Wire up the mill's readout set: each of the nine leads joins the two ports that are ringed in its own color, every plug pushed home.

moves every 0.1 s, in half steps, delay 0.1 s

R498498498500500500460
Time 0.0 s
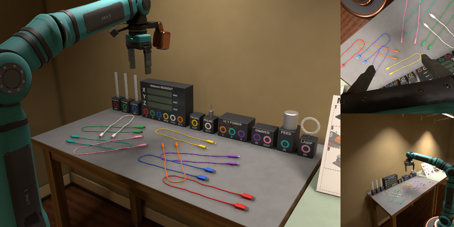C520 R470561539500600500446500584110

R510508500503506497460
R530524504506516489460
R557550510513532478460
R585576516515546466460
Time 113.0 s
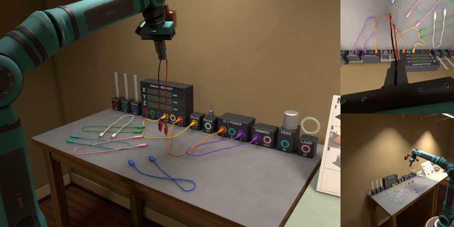C520 R491550539513594532407500537003

hold
hold
hold
hold
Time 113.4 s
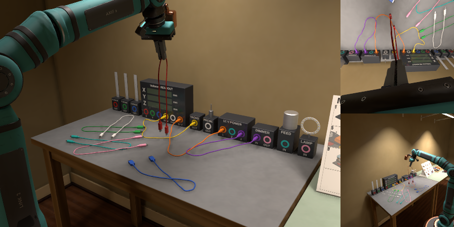C520 R491550539513594532407500537003

hold
hold
hold
hold
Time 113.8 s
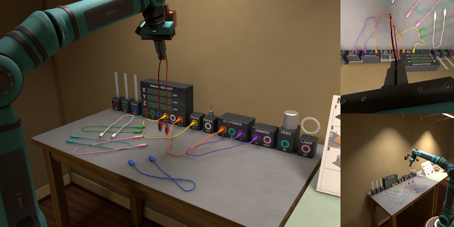C520 R491550539513594532407500537003

hold
hold
R503498488500502500500
R509498479502504498500
R517500467504506499500
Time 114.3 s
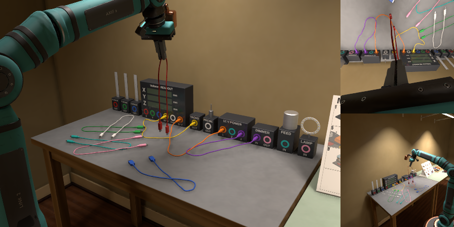C520 R492550539513594532407500538003

R524502456507508497500
R531504441507510497500
R538504428509512496500
R545504415509514494500
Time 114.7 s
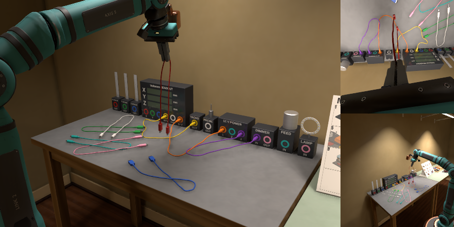C520 R495551533515593534409500541003

R553508405512516492500
R557516398512518492500
R557526396512518492500
R556540400510516492500
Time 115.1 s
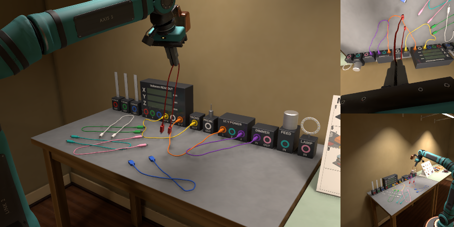C520 R504553516522589539413499550003

R553552407508516493500
R553564415505514495500
R553572423503512495500
R556582430501508496500
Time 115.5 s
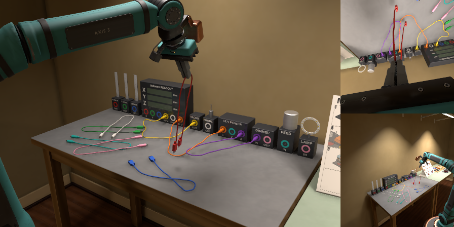C520 R514562501528587541418499557003

R557590434500506498500
R558600441498504502500
R561606445495502503500
R567608447493502505500
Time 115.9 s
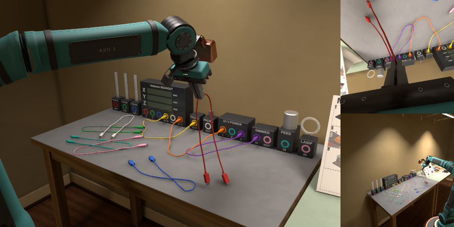C520 R522575491530586541420500560003

R571606444491500504500
R578604439491500506500
R583600436491500506500
R586600434491500506500
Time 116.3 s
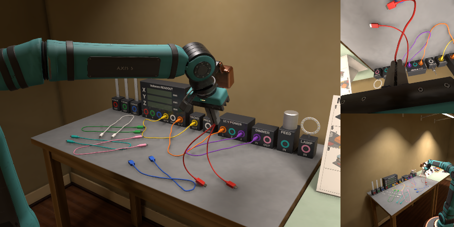C520 R536595481527589537420500560003

R586600434491500506500
R583600436491500504500
R579602437491500504500
R572596440493502505500
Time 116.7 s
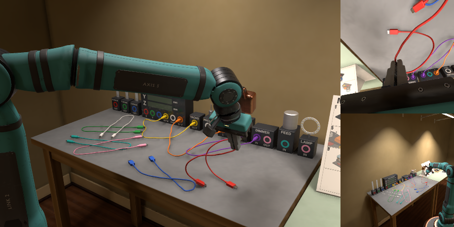C520 R550612470524592532420500560003

R565590446493502505500
R555580452
R548572459496500501500
R538560465496500501500
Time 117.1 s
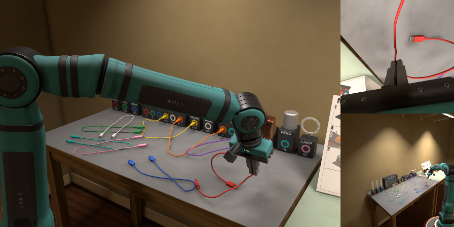C520 R561628461521593529420499560003

R531550472
R521540480
R512528484498500500519
R504516491
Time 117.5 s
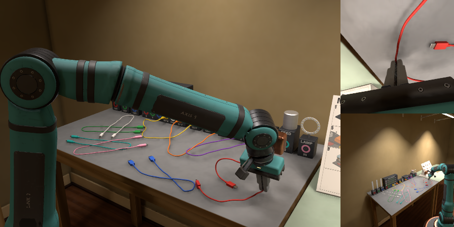C520 R566637456521594528420500560003

hold
hold
hold
hold
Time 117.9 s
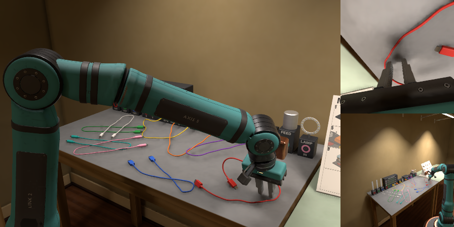C520 R567638455521594527420500560022

hold
hold
R497496503
hold
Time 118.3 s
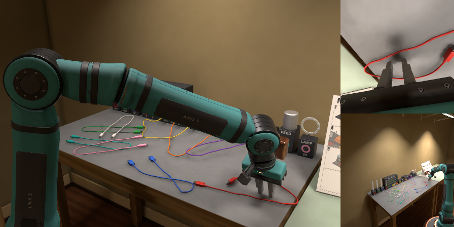C520 R567638455521594527420500560022

hold
hold
hold
R498472500
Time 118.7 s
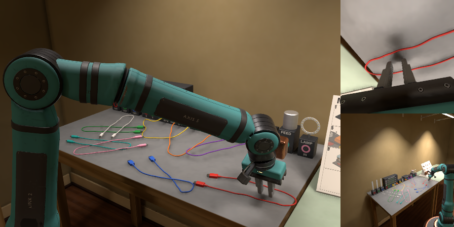C520 R567638455521594527420500560022

R498444502
R498402502
R491374504500498500500
R459368518500492500500
